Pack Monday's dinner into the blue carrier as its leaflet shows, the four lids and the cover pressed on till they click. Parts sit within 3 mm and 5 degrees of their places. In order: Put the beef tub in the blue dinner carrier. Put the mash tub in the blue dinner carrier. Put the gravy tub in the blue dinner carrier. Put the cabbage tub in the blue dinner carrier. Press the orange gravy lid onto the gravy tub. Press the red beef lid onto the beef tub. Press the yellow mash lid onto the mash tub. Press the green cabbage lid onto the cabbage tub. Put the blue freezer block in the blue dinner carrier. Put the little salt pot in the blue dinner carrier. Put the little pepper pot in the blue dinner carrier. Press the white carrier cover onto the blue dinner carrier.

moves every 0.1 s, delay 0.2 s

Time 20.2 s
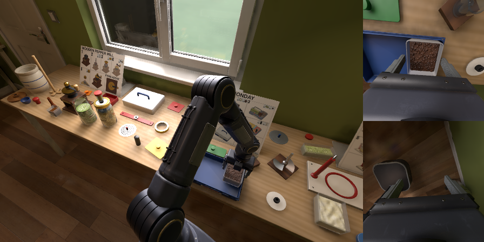C547 R644671216500600500576500435110e603546217 L544690365500600500596500472095e503567347 E541548

E382531
E413523
E448514
hold
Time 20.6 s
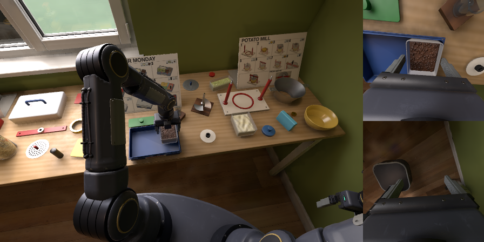C555 R633669293500600500599500484110e597543273 L471688370500600500597500525095e445564334 E510556

hold
hold
hold
hold
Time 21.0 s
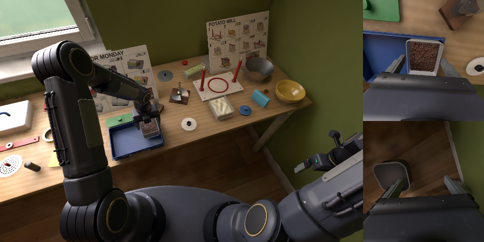C556 R627669304500600500600500492110e593543282 L459687367500600500594500533095e436564329 E505557

hold
R491499511500499500500 L498484499
R481499525500497500500 L495470500500501499487
R472498536501495500500 L480464502500503499500
R467498542501495500500 L463469504500505500500
R465497545500495500500 L451477506500507500500
